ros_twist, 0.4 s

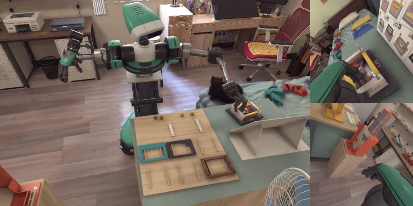R 327 -449 309, 0 0 -100, 76 -65 0, 96, tips 15 -12 123, 21 106 124, 4 106 125, -13 107 122, -28 104 102. L 537 542 66, 6 2 -100, 13 -99 -1, 15, tips 15 -33 125, 24 -63 125, 6 -62 125, -10 -43 56, -22 -42 51. Base. Camera 1336 -154 925, -74 13 -66, 18 98 0

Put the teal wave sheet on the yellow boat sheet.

right_twist: {linear: {x: 0.000, y: 0.000, z: 0.000}, angular: {x: 0.00, y: 0.00, z: 0.00}}
right_gripper: {position: 0.096}
right_thumb: {thumb_x: 0.000, thumb_y: 0.000, thumb_z: 0.000}
right_index: {index_x: 0.000, index_y: 0.000, index_z: 0.000}
right_middle: {middle_x: 0.000, middle_y: 0.000, middle_z: 0.000}
right_ring: {ring_x: 0.000, ring_y: 0.000, ring_z: 0.000}
right_little: {little_x: 0.000, little_y: 0.000, little_z: 0.000}
left_twist: {linear: {x: 0.000, y: 0.000, z: 0.000}, angular: {x: 0.00, y: 0.00, z: 0.00}}
left_gripper: {position: 0.024}
left_thumb: {thumb_x: 0.000, thumb_y: 0.011, thumb_z: 0.000}
left_index: {index_x: 0.000, index_y: -0.007, index_z: 0.000}
left_middle: {middle_x: 0.000, middle_y: -0.006, middle_z: 0.000}
left_ring: {ring_x: 0.001, ring_y: 0.000, ring_z: 0.008}
left_little: {little_x: -0.001, little_y: 0.002, little_z: 0.005}
cmd_vel: {linear: {x: 0.000, y: 0.000}, angular: {z: 0.000}}
